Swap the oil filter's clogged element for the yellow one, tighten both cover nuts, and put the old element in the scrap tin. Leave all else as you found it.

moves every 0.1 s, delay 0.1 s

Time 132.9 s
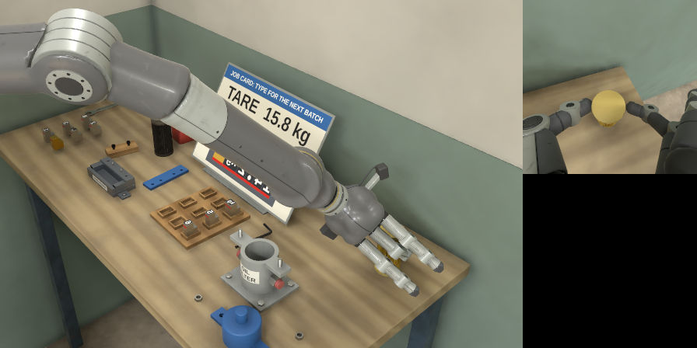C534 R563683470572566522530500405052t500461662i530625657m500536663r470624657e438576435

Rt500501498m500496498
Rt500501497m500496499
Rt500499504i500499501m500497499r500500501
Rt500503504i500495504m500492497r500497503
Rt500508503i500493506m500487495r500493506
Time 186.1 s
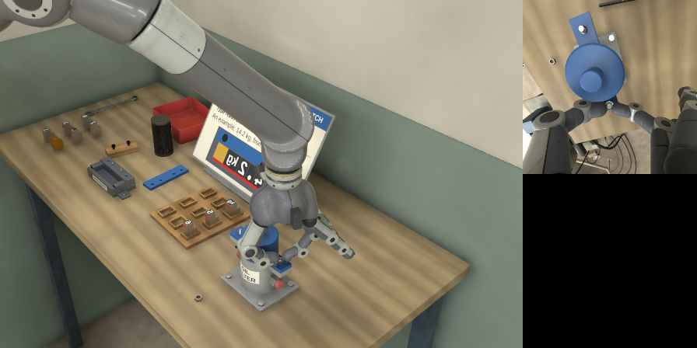C534 R508678448500600500597500526006t500484658i530615664m500513660r470618663e431549435

R500500500500506500500t500499500i500503498m500501500r500504497
R500500500500479500500t500497500i500503498m500503500e500502490
R500500501500458500500t500497500
R500500500500450500500t500498500i500503497m500503500r500502498
R500500501500448500500t500505500i500506495m500496500r500504496
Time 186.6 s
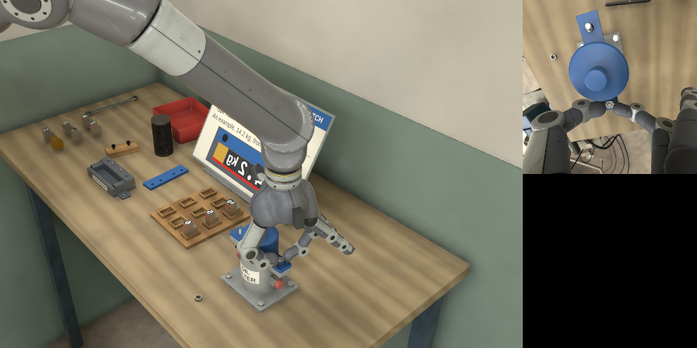C534 R508678448500600500586500550011t500481658i530619662m500515660r470621660e431549434

R500500502500449500500t500506500
R500500501500457500500m500495500
R500500500500493500500t500501499m500499499r500501499
R500501499500532500500t500502497i500498502m500495497r500497503
R500501499500549500500i500495504r500494505e500497509
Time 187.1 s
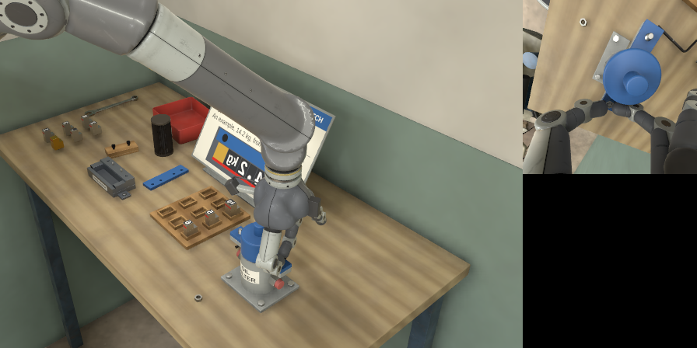C534 R508678449500600500550500587006t500484658i530625657m500513660r470625657e430551429

R500500499500551500500t500503498i500494505r500493506
R500500499500551500500t500504498i500494505m500494497r500492506
R500500499500547500500t500503499i500495504m500495498r500495504
R500500499500529500500t500501499i500501500m500498499r500501499
R500500499500506500500t500499500i500504497m500501500r500505496
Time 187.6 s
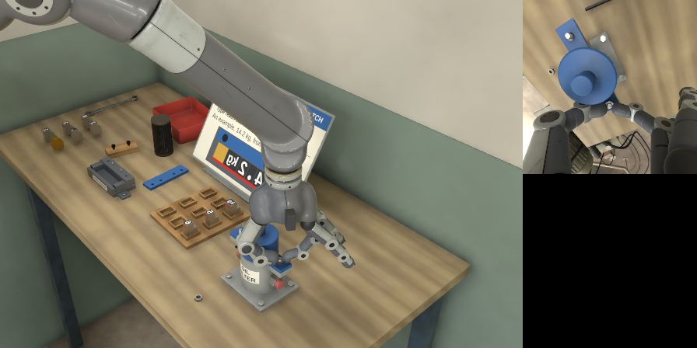C534 R508678448500600500599500513006t500484658i530617664m500513660r470615665e431549436

R500500500500480500500t500498500m500503500
R500500501500458500500t500497500
R500500501500450500500i500502498m500503500r500503498
R500500501500449500500t500505500i500504496m500496500r500505496e500506484
R500500501500449500500
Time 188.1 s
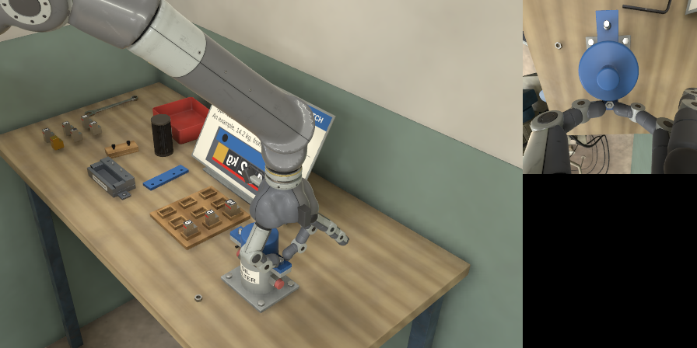C534 R508678448500600500575500566011t500481658i530621661m500516660r470622659e431550433

R500500500500456500500
R500500500500493500500t500501499m500499499
R500501500500532500500t500502498i500502498m500495497r500499501
R500501500500549500500t500504496i500498502m500491495r500495504
R500500500500551500500t500505496i500494505m500491495r500491507
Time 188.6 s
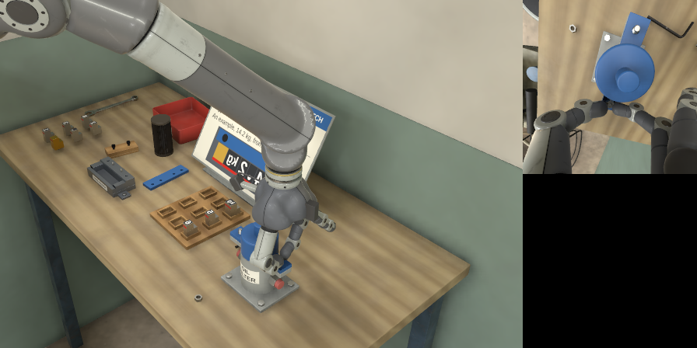C534 R508678448500600500565500576006t500484658i530620661m500513660r470623659e430551430

R500500499500551500500i500493505m500490495r500492506e500496511
R500500499500547500500t500506497i500492506r500492506
R500500499500529500500r500492505
R500500500500509500500i500494504r500492505
Ri500497502r500492505
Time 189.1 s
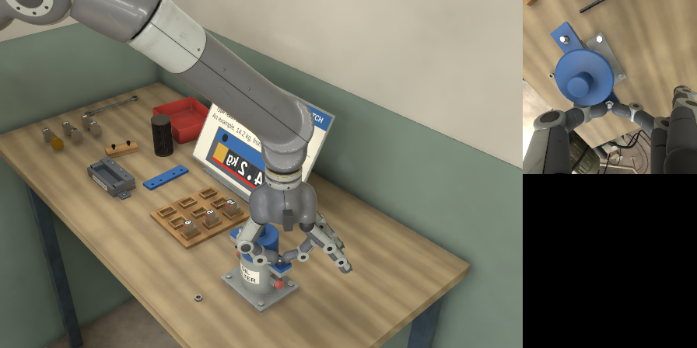C534 R508678448500600500599500510006t500484658i530611669m500513660r470609669e431549436

Ri500498501m500491495r500492505
Rt500505498i500499501m500493497r500495503
R500500500500501500500t500502499i500500501m500498499r500501499
R500500500500497500500t500499500i500501500m500501500r500505497
R500500500500478500500t500497500m500502500r500505497
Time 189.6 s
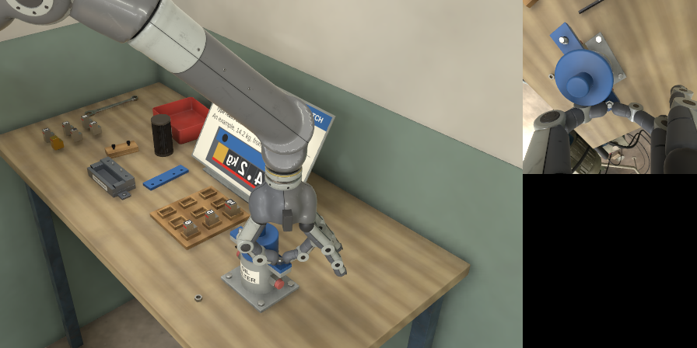C534 R508678448500600500599500510006t500484658i530608670m500513660r470603672e431549436

R500500500500459499500t500496500m500504500
R500500501500451500500t500497500i500504497r500505497
R500500501500449500500t500505500i500517487m500496500r500518486
R500500501500449500500m500495500r500517487
R500500500500456500500t500506500m500495500e500506487
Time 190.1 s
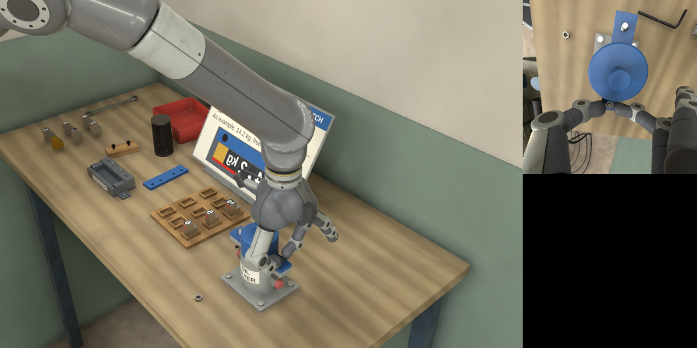C534 R508678449500600500568500574011t500482658i530614666m500515660r470613666e430550431

R500500500500493500500t500500499m500499499
R500501500500532500500t500502498i500501499m500496498r500499501
R500501500500549500500t500504497i500497502m500492496r500494505
R500500499500551500500t500506496i500493506m500490495r500493506
R500500499500551500500i500492506r500492506
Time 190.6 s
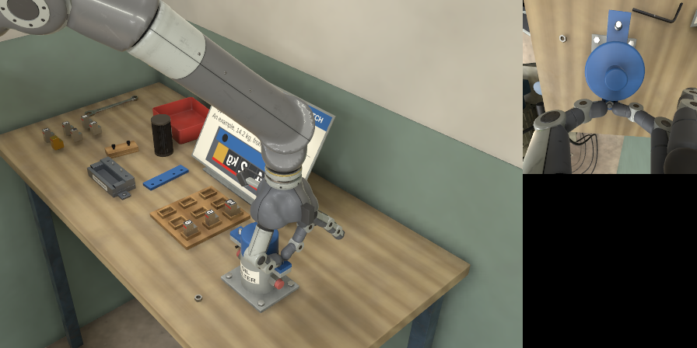C534 R508678448500600500579500561006t500484658i530618663m500513660r470621660e430550431

R500500499500548500500t500505497i500497503m500492496r500495503e500496512
R500500499500529500500t500502499i500502498m500497499r500501499
R500500500500506500500t500499500i500505496m500501500r500505496
R500500500500479500500t500498500m500503500
R500500500500458500500t500496500m500504500r500503498
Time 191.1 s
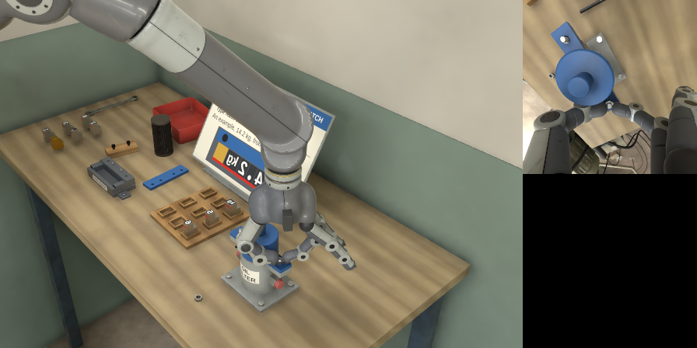C534 R508678448500600500599500516006t500484658i530614666m500513660r470618662e431548436

R501500500500450500500t500497500i500505496r500503498
R501500501500449500500t500505500i500510492m500495500r500505496e500506485
R500500501500449500500m500495500
R499500501500457500500m500495500
R499500500500493500500t500501499m500498499
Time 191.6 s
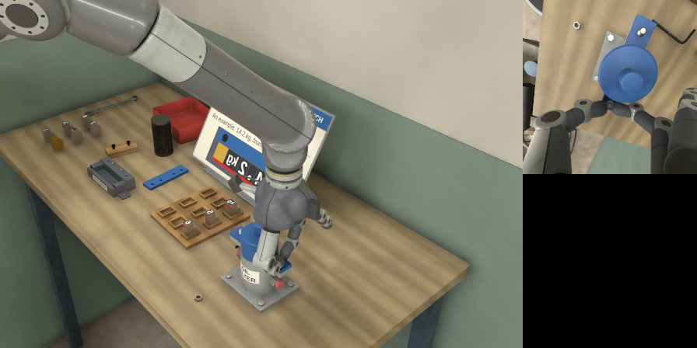C534 R508678448500600500544500590006t500484659i530621660m500514661r470624657e430551429

R500501500500532500500t500502497i500501499m500494496r500497503
R500501500499549500500t500504496i500496503m500491494r500493506
R500501499500551500500t500506496i500492506m500490494r500493506e500496511
R500500499500551500500i500492506m500490495r500492506
R500500499500547500500t500505498i500498502m500493497
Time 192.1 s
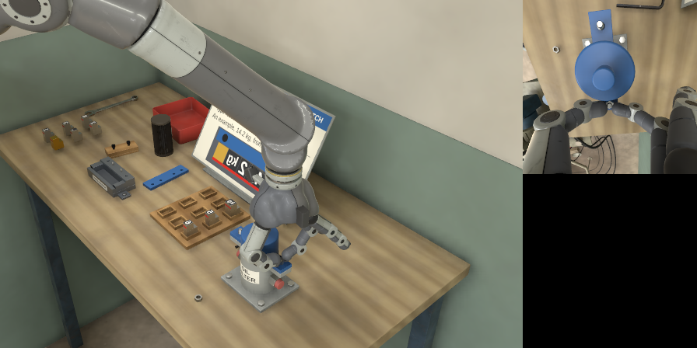C534 R508678448500600500590500544006t500484658i530612667m500513660r470618662e431550433

R500500499500529500500t500502499i500505496m500497499r500501499
R500500500500506500500t500499500i500508494m500501500r500505496
R500500500500479500500t500497500m500502500
R500500500500458499500i500501499m500504500
R500500501500450499500i500502498e500505484
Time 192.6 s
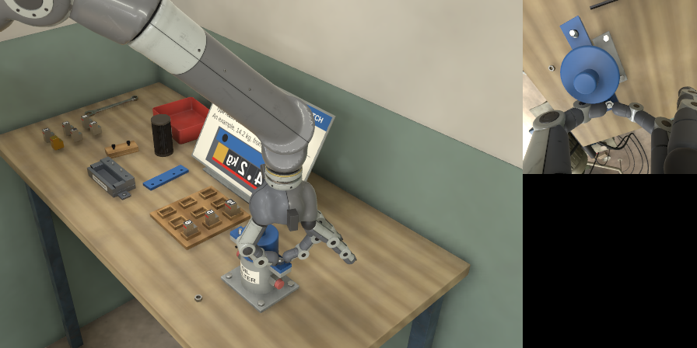C534 R508678448500600500595500533008t500483658i530617664m500514660r470619661e431549435

R500500501500449500500t500505500i500508493m500495500r500505496
R500500501500449500500t500506500m500495500r500505496
R500500501500456500500i500506495m500495500
R500501500500493500500t500501499m500498499
R500501500500533500500t500503497i500498502m500495497r500497502
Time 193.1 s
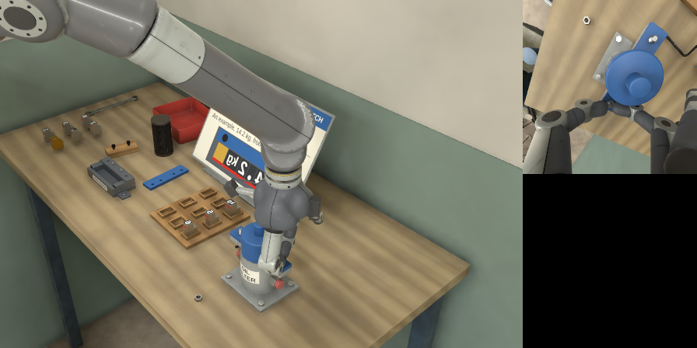C534 R508678449500600500537500593005t500485659i530624658m500513661r470624657e430551428

R500501500499549500500i500494505r500494505e501497511
R500501499500552500500i500494505m500494497r500492506
R500500499500551500500t500504497i500494505r500492506
R500500499500547500500t500505498i500492506m500493497r500492506
R500500499500529500500t500505497i500492506m500492496r500492505
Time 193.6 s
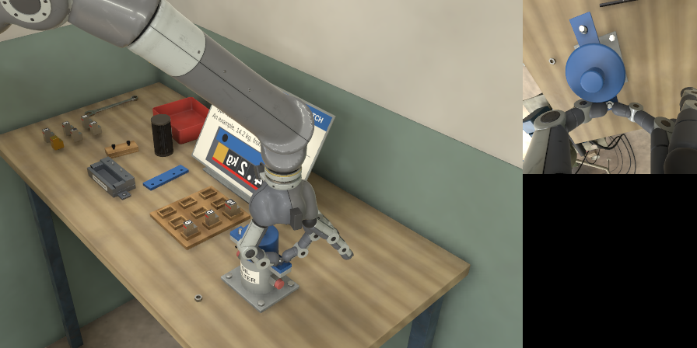C534 R508678448500600500596500527006t500484658i530617663m500513660r470615664e431549434

R500500500500509500500t500506497i500493505r500492505
Ri500493505m500491495r500492505
Rt500507496i500494504m500490495r500493504
Rt500505497i500496502m500493496
R500500500500500500500t500502499i500501499m500497499r500501499
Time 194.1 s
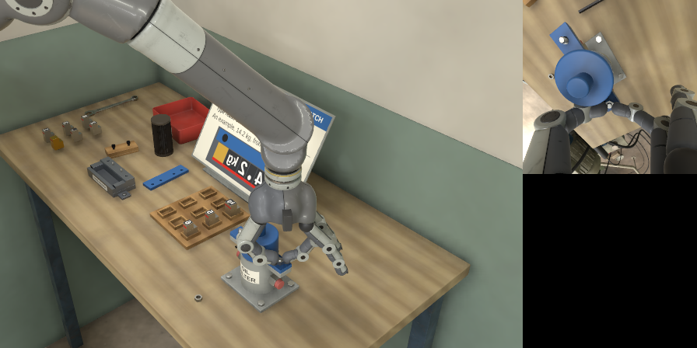C534 R508678448500600500600500510005t500484658i530606671m500513660r470603672e431549436

R500500500500497500500t500499500i500505497m500501500r500505497
R500501500500479500500t500498500m500502500
R500501500500459500500t500496500m500504500
R501500501500450500500
R501499501500449500500t500505500i500514489m500495500r500518487
R500500501500449500500m500495500
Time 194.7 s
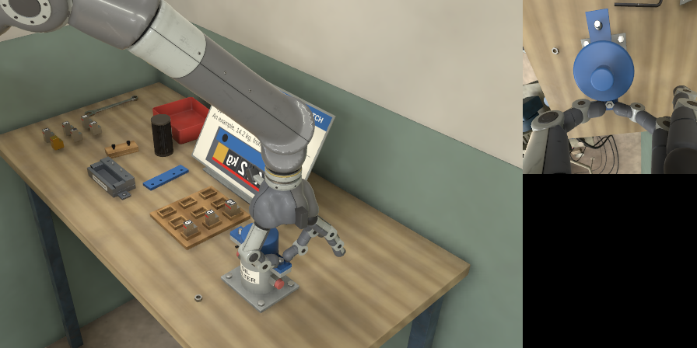C534 R508679448500600500581500559012t500481658i530611668m500516660r470607669e431550432

R499500500500456500500m500495500r500513490
R499501500500493500500t500501499m500498499r500504497e500502495
R500501500500533500500t500502497i500499500m500494496r500497502
R500501500500549500500i500496503r500493506
R500501499500552500500t500503498i500493506m500493497r500493506
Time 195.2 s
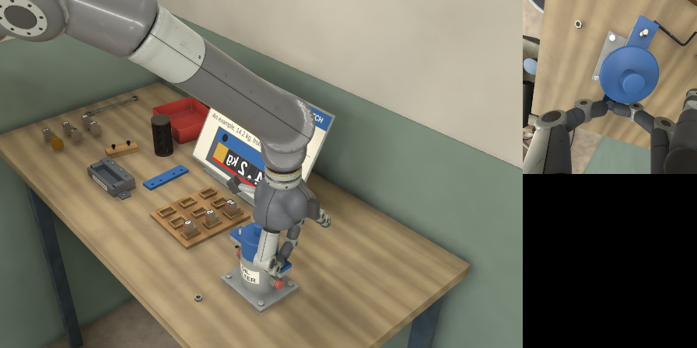C534 R508678448500600500557500582005t500484659i530623658m500513660r470624658e430551429

R499500499500552500500t500504498i500492506r500492506
R499500499500547500500i500495504m500495497r500495504
R500500500500529500500t500501499i500502498m500498499r500501499
R500500500500506500500t500499500i500506495m500501500r500505496
R500500500500479500500t500497500i500505496m500503500
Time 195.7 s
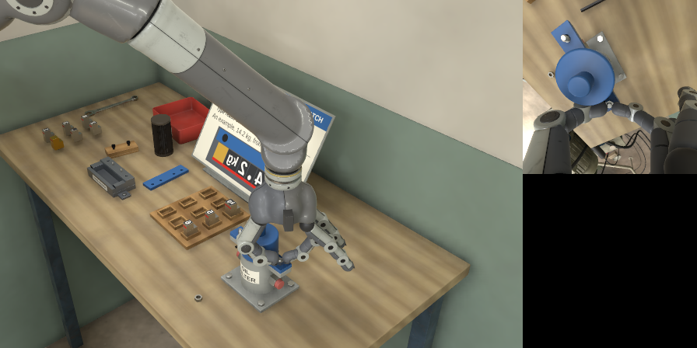C534 R508678448500600500599500510006t500484658i530616664m500513660r470615665e431548436

R500501501500458500500t500496500m500504500e500505485
R500500501500450500500t500498500i500502499r500502498
R501499500500449500500t500506500i500504497m500495500r500505495
R500500501500449500500m500495500r500505496
R500501501500456500500m500495500
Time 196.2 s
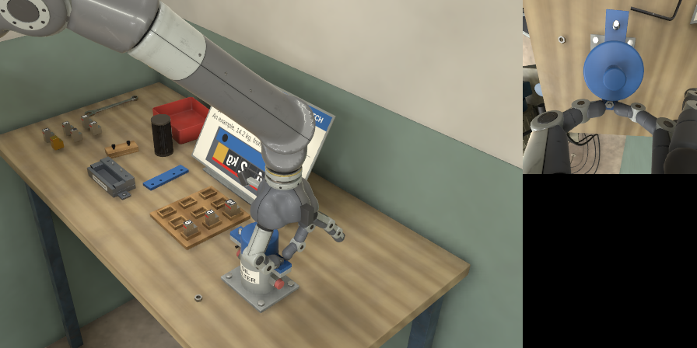C534 R508678448500600500568500574010t500482658i530623659m500515660r470621660e430551430

R500501500500493500500t500501499m500498499
R500501500500533500500t500502497i500498502m500495496r500496503
R500501500500549500500i500496504r500493506e500496510
R500501499500552500500t500504497i500495505m500494497r500493506
R499500499500551500500i500494505r500492506
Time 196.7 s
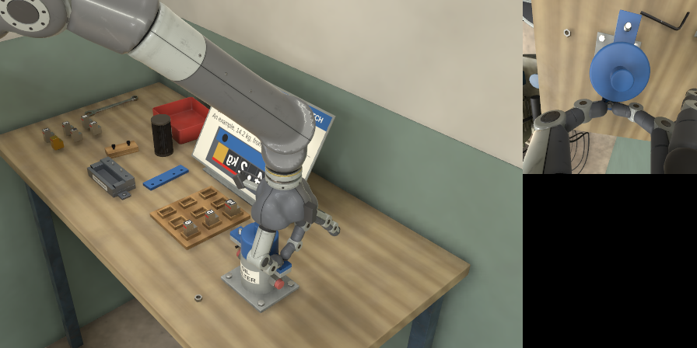C534 R508679448500600500573500569006t500484658i530623659m500513660r470621660e430550431

R499500499500547500500t500504498i500497503m500495498r500495504
R500500500500529500500t500501499i500501499m500498499r500501499
R500500500500507500500t500499500i500505496m500501500r500505496
R500500500500480500500t500497500m500502500
R500500500500458500500t500497500m500503500
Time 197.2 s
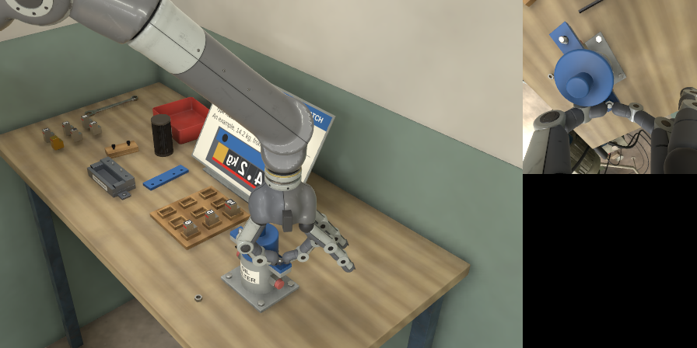C534 R508679448500600500599500510006t500484658i530618663m500513660r470616664e431549436

R500500501500449500500m500503500r500502498e499505483
R501500501500449500500t500505500i500503497m500496501r500505496
R500500501500449500500t500506500r500505496
R500500501500456500500m500495500
R499500500500493500500t500501499m500498499
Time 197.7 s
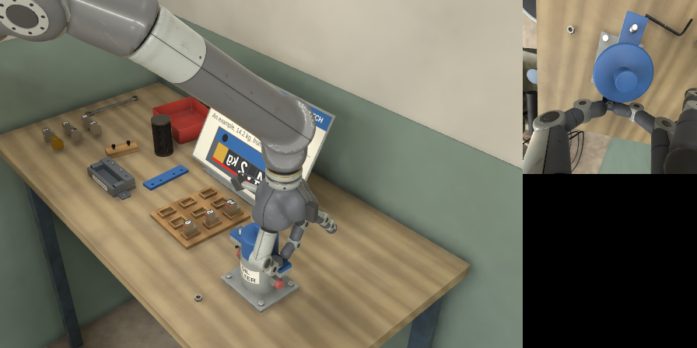C534 R508679449500600500551500586006t500484659i530623658m500514661r470624658e430551429

R500501500500533500500t500502497i500497503m500495496r500496503
R500501499500549500500i500493506r500493506
R500501499500551500500t500504498i500493506m500494497r500492506
R500500499500551500500i500495504r500492506e500496511
R500500499500547500500t500505498i500494505m500493497r500492506
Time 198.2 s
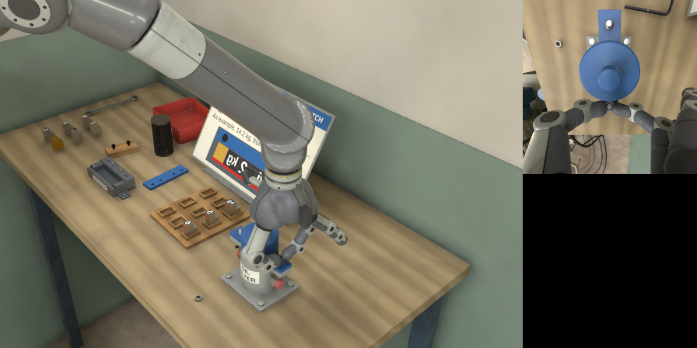C534 R508679448500600500585500553006t500484658i530619662m500513660r470618662e431550433

R500500499500529500500i500493505r500492505
Rt500506497m500492496r500492505
Ri500496503m500491496r500492505
Rt500507496i500494504m500490495r500492504
Rt500505497i500495503m500493496r500495503
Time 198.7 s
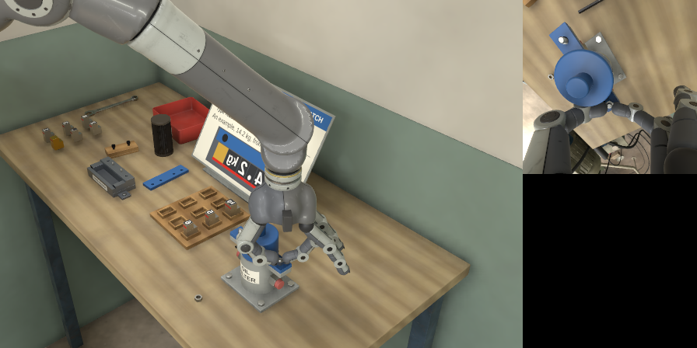C534 R508679448500600500600500510005t500484658i530611668m500513660r470606670e431549436

R500500500500500500500t500502499i500499500m500498499r500502499
R500500500500497500500t500499500i500504497m500501500r500505497
R500500500500479500500t500498500m500502500
R500501500500459500500t500496500m500504500
R500500501500450500500t500497500i500502499r500503499
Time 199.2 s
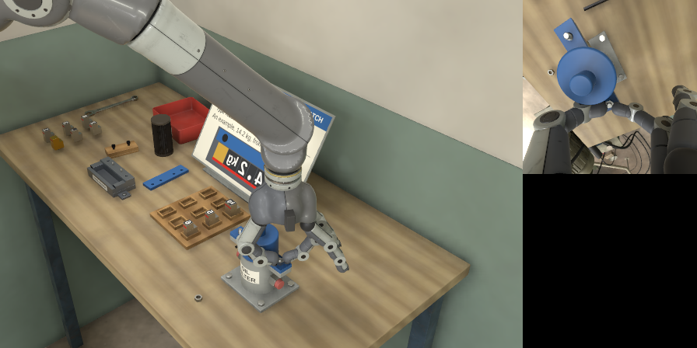C534 R508679448500600500597500524007t500483658i530609669m500513660r470606670e431549434

R500500501500449500500t500505500i500515488m500495500r500518487
R500500502500449500500i500514489m500495500e500506486
R500500501500456500500m500495500
R500501499500493500500t500501499m500498499
R500501500500532500500t500503497i500498502m500494496r500499501
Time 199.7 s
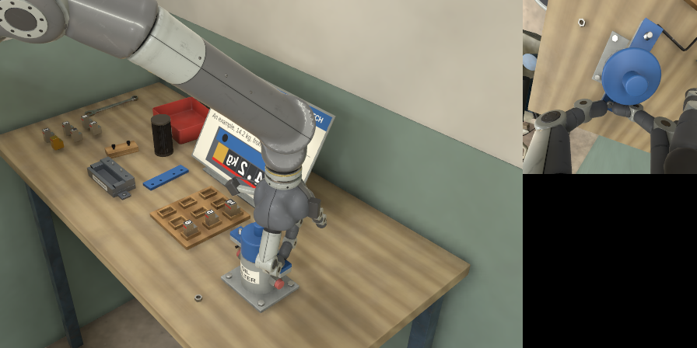C534 R508678449500600500538500593005t500485659i530624658m500513661r470623658e430551428

R500501499500550500500i500495504r500495504
R500501499500551500500t500503498i500496504m500495498r500496504
R500501500500532500500t500502499i500501499m500498499r500501500
R500500500500511500500t500500501i500504496m500501500r500503497e500501500
Rt500498500m500502500
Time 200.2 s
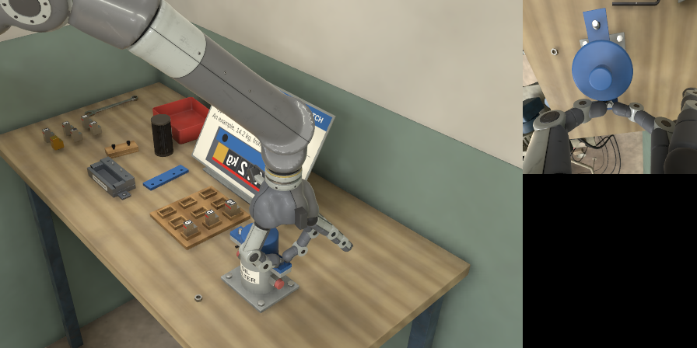C534 R508679448500600500589500546007t500483659i530621660m500514661r470621660e431550433

Rt500497500i500502498m500504500r500504496
R500500501m500503500r500505495
Rr500507494
Rr500505496
Rt500500499
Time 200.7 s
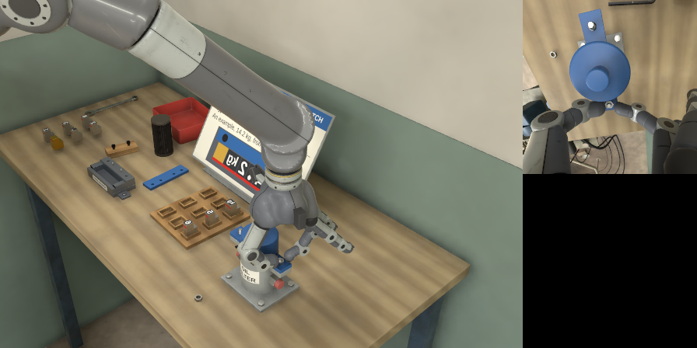C534 R508679448500600500589500545013t500481659i530624657m500517660r470621660e431550432

R500495500r500501499
R500490500
R499487500
R499487500
R500492500
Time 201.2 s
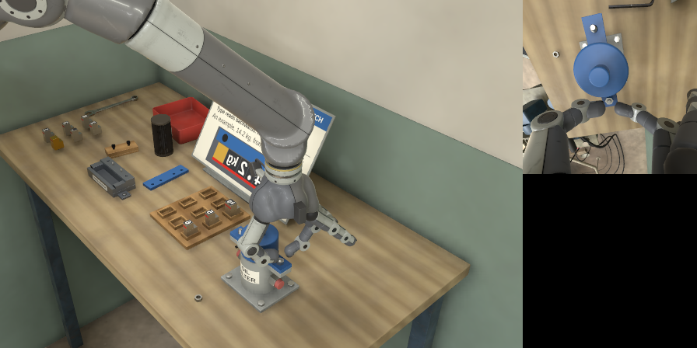C534 R508675448501600500589499545013t500481658i530624657m500517661r470625657e429547432

hold
hold
hold
R500487500
R499475500
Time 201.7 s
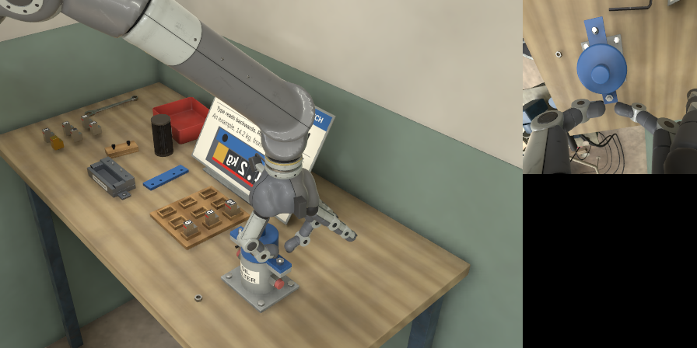C534 R508673448500600500589500545013t500481658i530624657m500517661r470625657e429546432

R496471500500497500500
R492473500500493500500
R484479500500485501500
R476485500500477501500
R468491501500470500500
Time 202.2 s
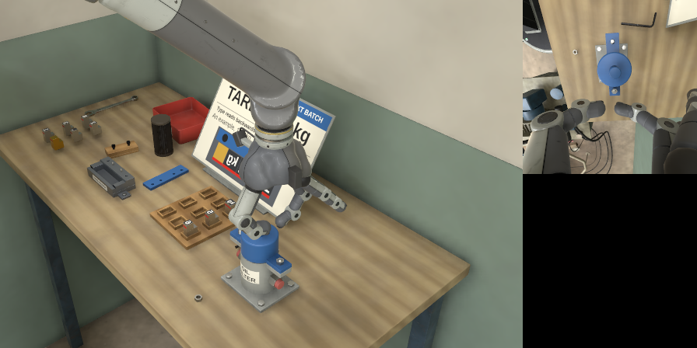C534 R502659448500600500580500560013t500481658i530624657m500517661r470625657e423536431

R463495501500465500500e481479484
R462499500500464501500e482483483
R462502500500464501500e484486486
R463509501500464501500e486489487
R465515501500467500500e491495488
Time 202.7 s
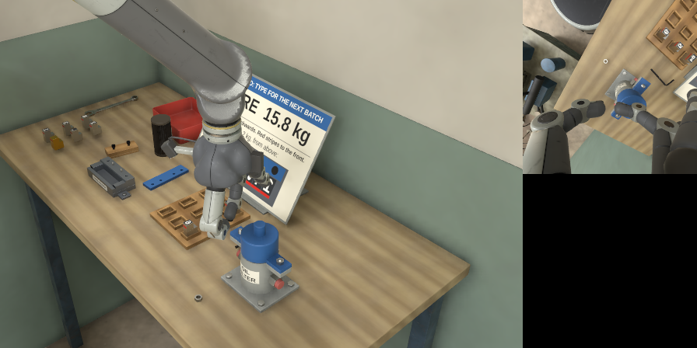C534 R482658449501600500524500597013t500481658i530624657m500517661r470625657e412525424

R470524500500473500500
R477532499500479501500
R487542500500487501500
R495549500500494500500
R498548501500498500500
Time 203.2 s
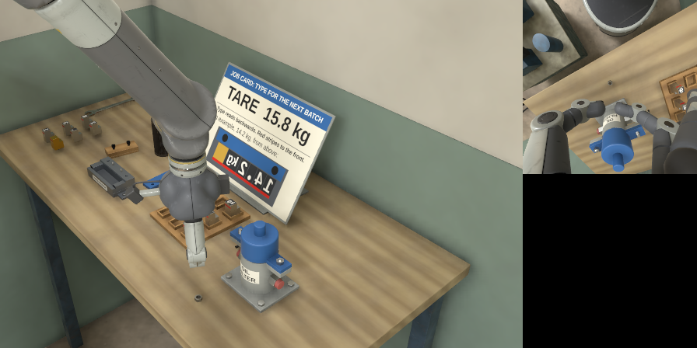C534 R469676449500600500482500598013t500481658i530624657m500517661r470625657e413528419

R499543500
R500533500
R500523500
R500512500
hold
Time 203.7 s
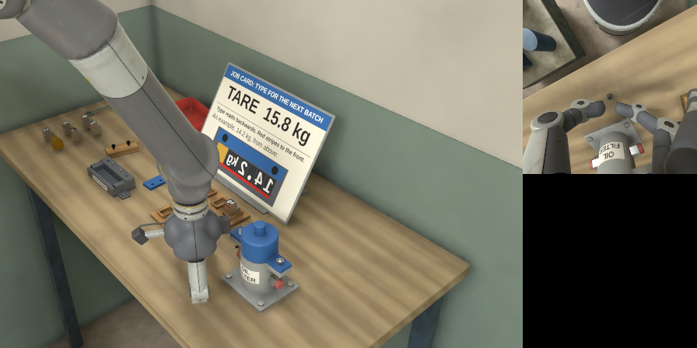C534 R469695449500600500482500598013t500481658i530624657m500517661r470625657e424542422

hold
hold
R499507499
R499515499
R499516499
